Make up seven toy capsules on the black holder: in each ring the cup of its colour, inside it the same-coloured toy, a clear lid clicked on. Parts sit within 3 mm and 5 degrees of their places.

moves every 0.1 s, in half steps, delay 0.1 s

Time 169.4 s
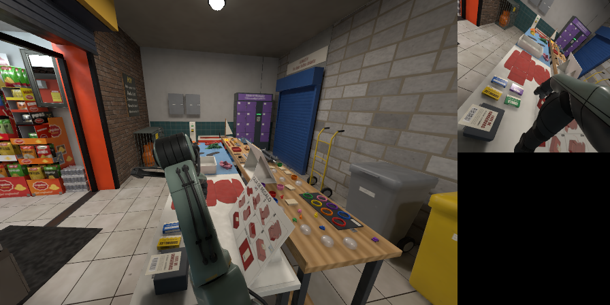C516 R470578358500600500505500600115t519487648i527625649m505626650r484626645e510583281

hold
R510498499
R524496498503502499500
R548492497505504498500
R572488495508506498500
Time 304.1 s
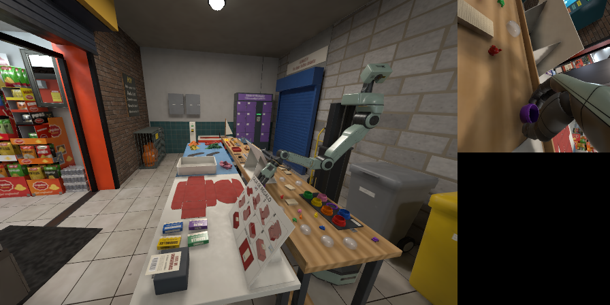C516 R565632502469591526436500423043t519524649i531586650m508586650r487549579e683595522

Rt501508499i500496499m500497499r500500496
Rr500500497
Rm500496499r500500497
Rr500500497
Rr500501497
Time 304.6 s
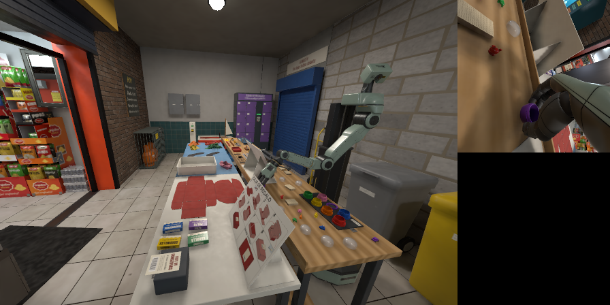C516 R565632502469591526436500423042t520524649i531585650m508586650r487549573e683595522

R501498498
R505484496r500501498
R511468492
R513454489r500501498
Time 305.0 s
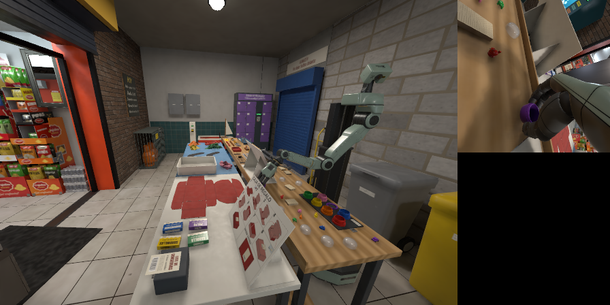C516 R566629501469591526436500423042t520524649i531585650m508586650r487550571e683595522

R517448486
R526462482500494500500
R538482478500484500500
R554496469501476498500
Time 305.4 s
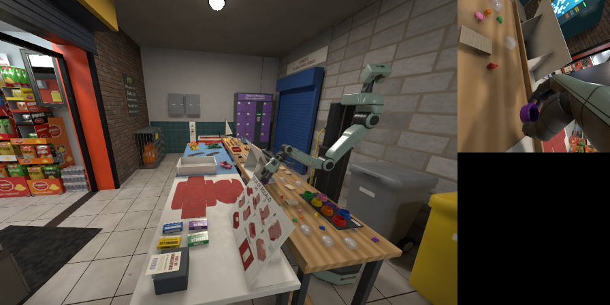C516 R572621497467591524441500419042t520524649i531585650m508586650r487551569e685597521

R568498460499470497500
R577502454498466499500
R579502453500464500500
R579502453501464498500
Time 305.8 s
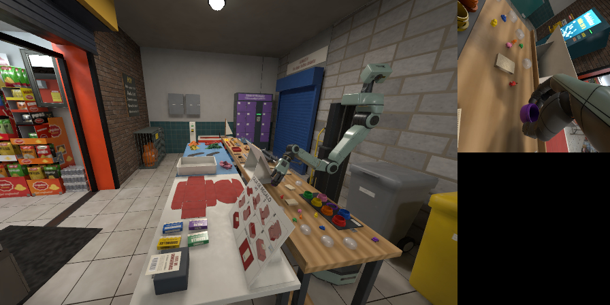C516 R588621488461591515462500407042t520524649i531585650m508586650r487551569e694602521

R579500453499464497500
R579502453499464497500
R579502453499464497500
R579502453499464497500
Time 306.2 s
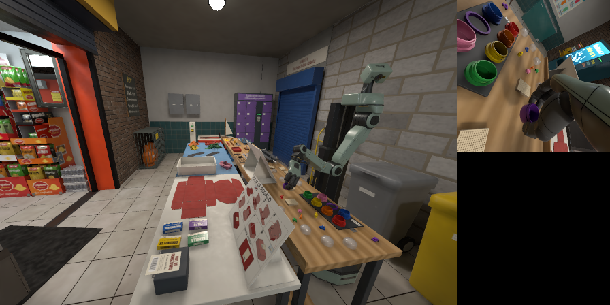C516 R606621477459591505488500401042t520524649i531585650m508586650r487551569e703607520

R579500453501464498500
R579502453501464498500
R578502452499464497500
R578500452499462497500
